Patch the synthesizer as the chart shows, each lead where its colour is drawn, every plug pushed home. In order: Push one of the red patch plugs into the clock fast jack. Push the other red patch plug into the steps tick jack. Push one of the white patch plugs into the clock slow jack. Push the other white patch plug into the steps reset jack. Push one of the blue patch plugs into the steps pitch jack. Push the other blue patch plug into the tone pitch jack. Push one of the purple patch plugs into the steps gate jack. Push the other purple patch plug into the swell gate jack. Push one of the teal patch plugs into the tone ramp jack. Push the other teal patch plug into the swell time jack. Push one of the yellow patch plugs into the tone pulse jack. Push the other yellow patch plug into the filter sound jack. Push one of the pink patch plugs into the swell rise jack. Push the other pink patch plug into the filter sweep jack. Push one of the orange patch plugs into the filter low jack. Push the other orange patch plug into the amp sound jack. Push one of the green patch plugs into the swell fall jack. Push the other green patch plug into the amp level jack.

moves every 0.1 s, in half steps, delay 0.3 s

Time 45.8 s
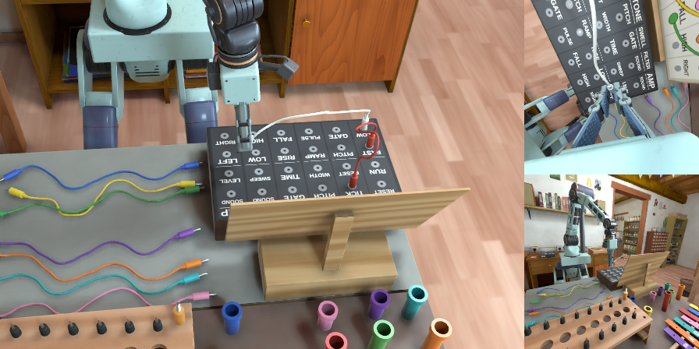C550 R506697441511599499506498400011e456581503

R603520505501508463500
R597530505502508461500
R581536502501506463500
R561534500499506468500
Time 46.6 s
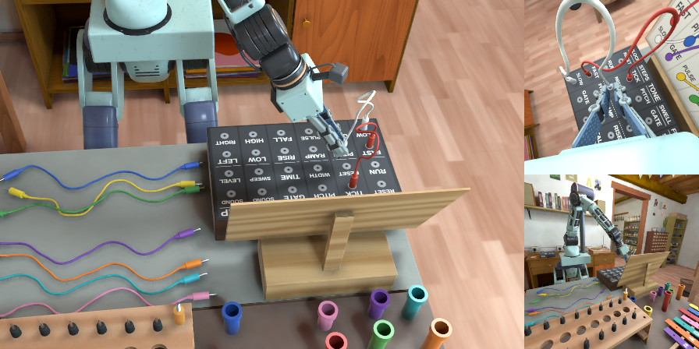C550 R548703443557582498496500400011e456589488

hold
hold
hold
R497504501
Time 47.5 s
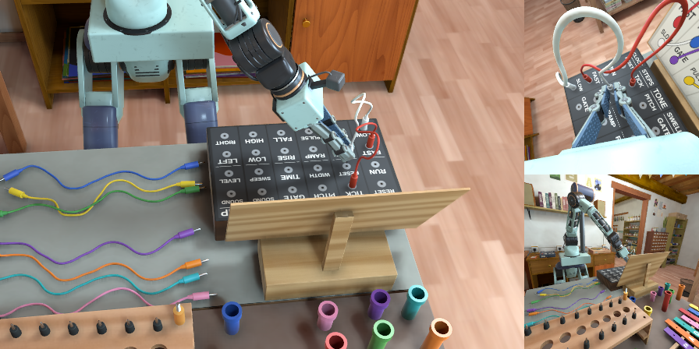C550 R550706444562579497495501400011e452592482

R499508502
R498506499500500500500
hold
hold
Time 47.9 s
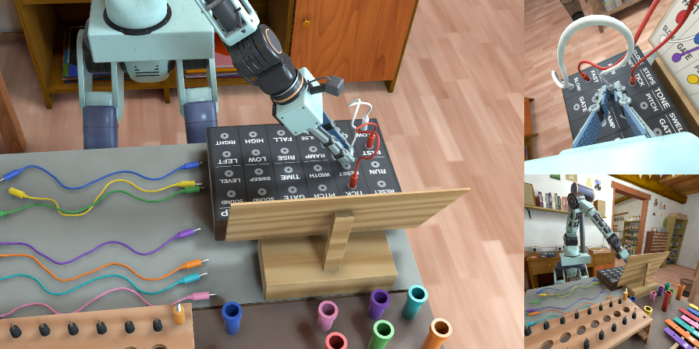C550 R550708444562578497495500400011e452594480

R500510500
R498514499
R498522499
R498528499e506512487
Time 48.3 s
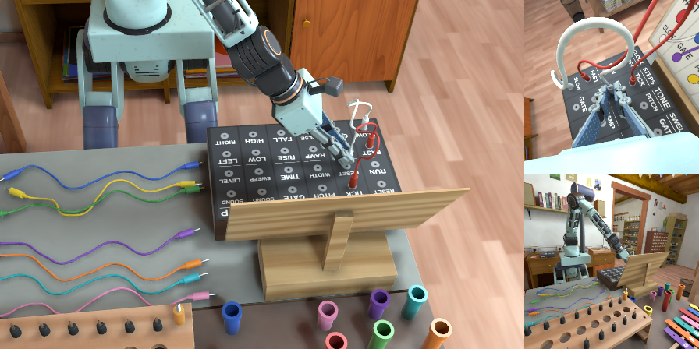C550 R550709444562578497495500400011e452595479

R498528499e507512490
R498530499e509512490
R500528500e509508490
Re510506495
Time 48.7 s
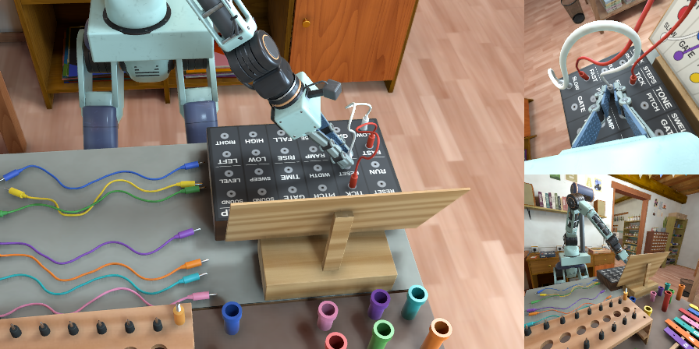C550 R550711444563577497495500400011e451596478

hold
hold
R498514499
R498504499501500504510
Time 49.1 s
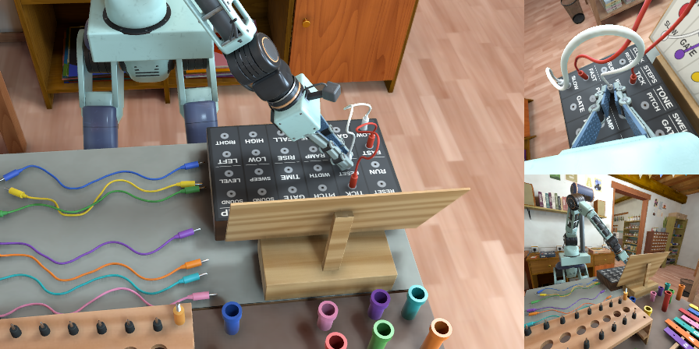C550 R550711444563577497495500400011e451597477

R498502499501500503509
hold
hold
hold
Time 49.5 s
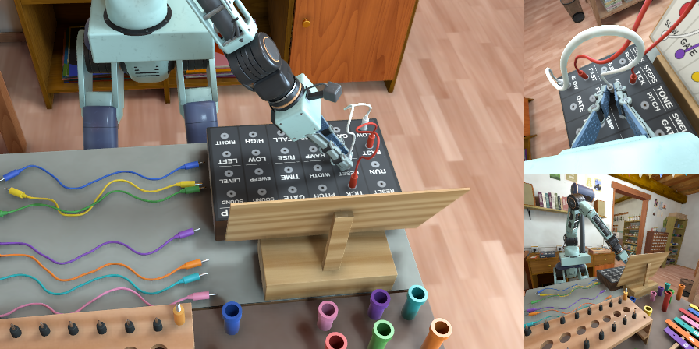C550 R550712444562578497495500400015e451596478

R496492501
R489484501502502501500
R479474502508508502500
R468468501515514505500
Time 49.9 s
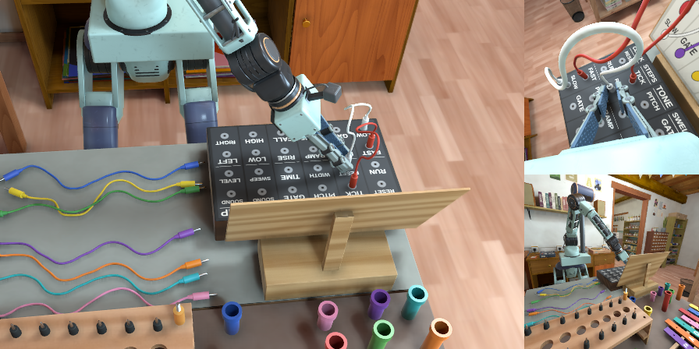C550 R550712444562578498495501400020e452596478

R461462503527524508500
R454460500536534511500
R449466503542540513500
R442470505546546514500
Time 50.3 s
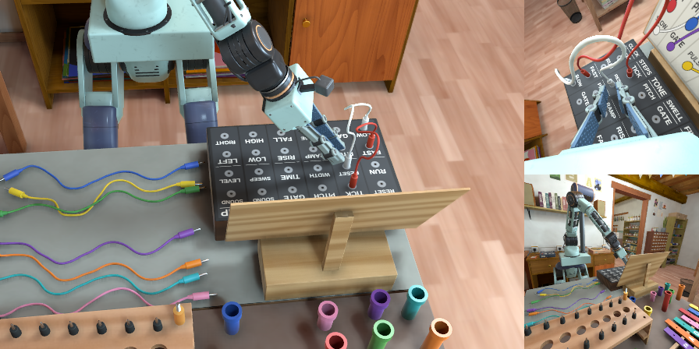C550 R544705444560580499487509401020e451592483

R436476505546548514500
R429482505544548514500
R425486506545550512500
R422492509545550510500
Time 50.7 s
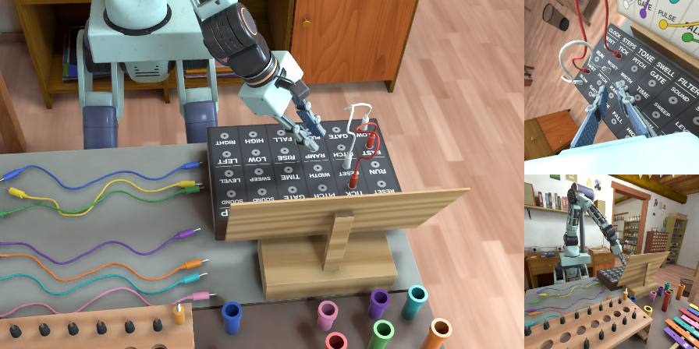C550 R532698445553584508455536418020e453586493

R415498509545552510500
R418502508546550508500
R418506508546550506500
R420512509544550505522
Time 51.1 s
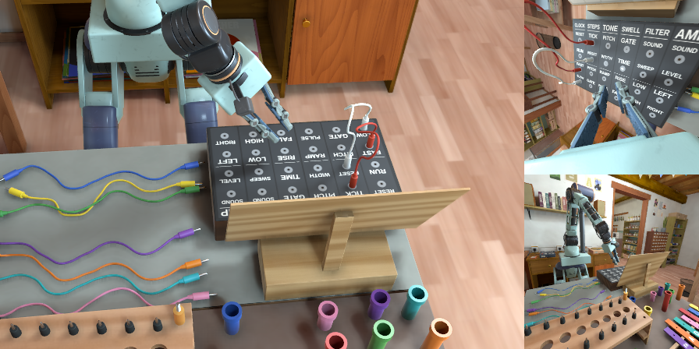C550 R515695446551585517427553457020e450583498

R421518511544550505500
R424524510545548504500
R429530507547548502500
R433534506547548502500
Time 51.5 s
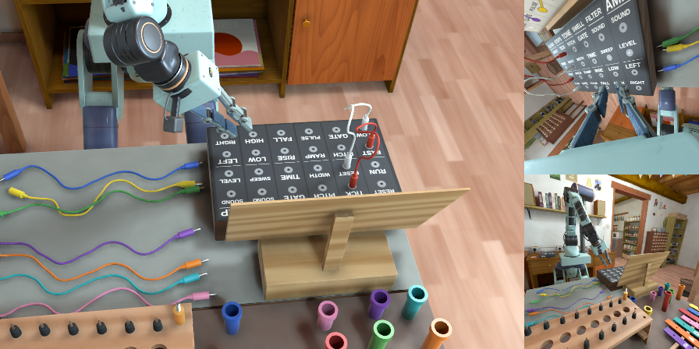C550 R498697448555580524417555507024e446584496

R443538507548546500500
R447542509548548500500
R456546505548546500500
R465552506549544498500
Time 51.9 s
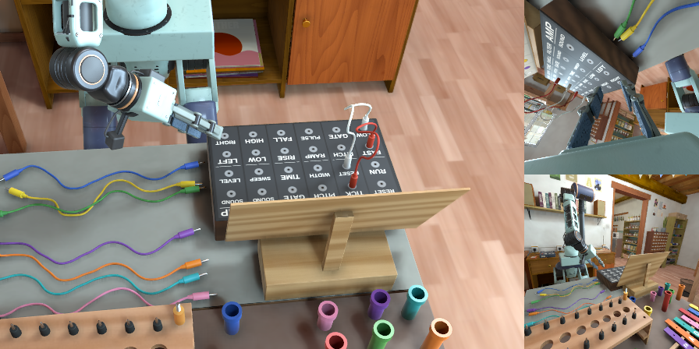C550 R482703450564571529428543555042e440588489

R476550503545540497500
R482544503539534497500
R489530503526522498500
R493520502515514498500e498520480
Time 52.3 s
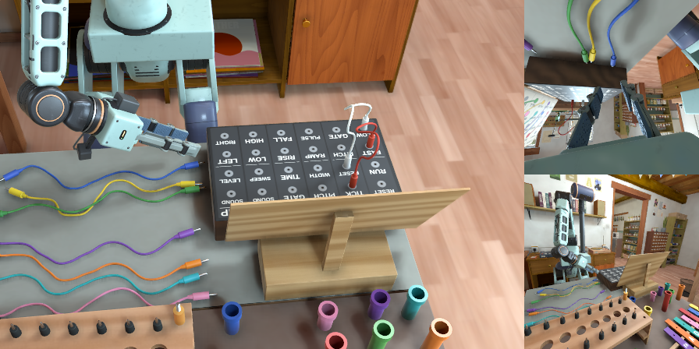C550 R474714451576558530453516587042e433597477

R497510501508508500500e503508490
hold
hold
hold
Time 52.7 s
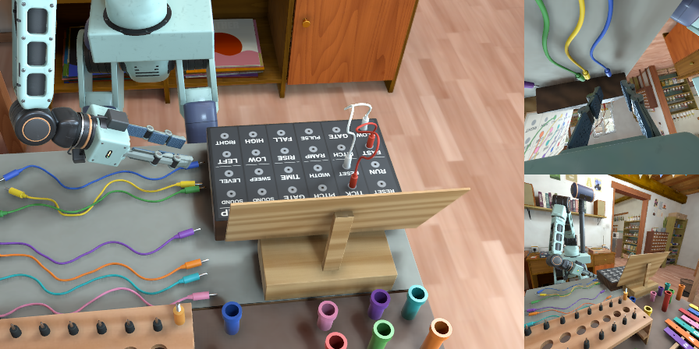C550 R471720451581552527468500595042e429605469

R504504501500500500479
R506510502
R510516503
R511520504
R511526504
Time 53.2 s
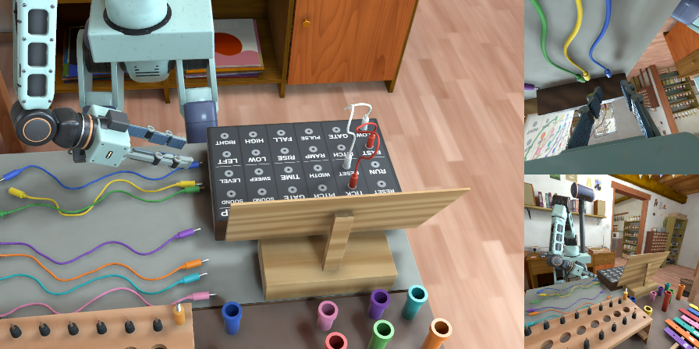C550 R472720451581552527469500595042e429605469

R510526503
R506524502
R502518501
R500512500
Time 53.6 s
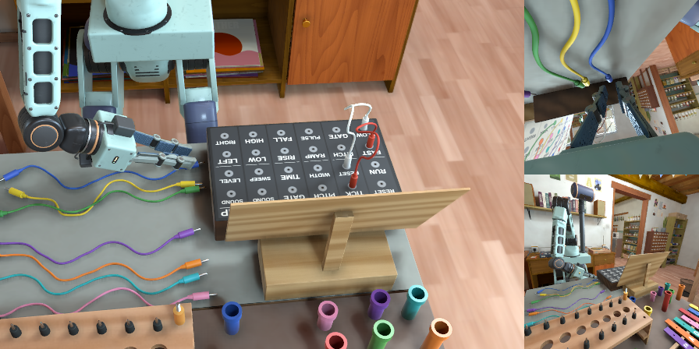C550 R474724452581552527469499595021e429608467

R500508500
hold
R498504499499500502500
hold
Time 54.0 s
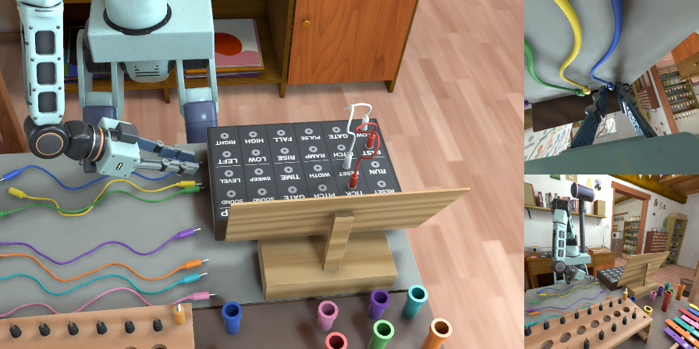C550 R475728452581552527469500595021e429611464

hold
R498504499499500502490
R498504499499500502490
R498504499499500502490
R500504500499500502487
